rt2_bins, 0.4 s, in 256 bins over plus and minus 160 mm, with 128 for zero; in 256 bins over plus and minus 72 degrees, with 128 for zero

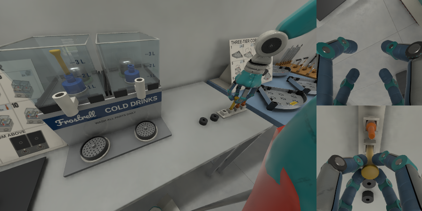R 226 -559 826, 0 0 -100, -53 85 0, 15, tips 0 -13 124, 14 0 124, 0 16 123, -16 0 123. L 272 428 943, 1 0 -100, 0 -100 0, 45, tips 0 30 123, 29 0 123, 0 -29 123, -29 0 123. Base. Head -38 40. Camera 143 -53 1103, 60 -47 -64, -62 -79 0

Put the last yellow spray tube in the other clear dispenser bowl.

0 128 128 128 128 128 128 255 128 131 128 125 128 128 128 125 128 130 128 128 128 128 128 128 128 128 162 128 128 128 128 128 128 128 128 128 128 128 128 128 128 128 128 128
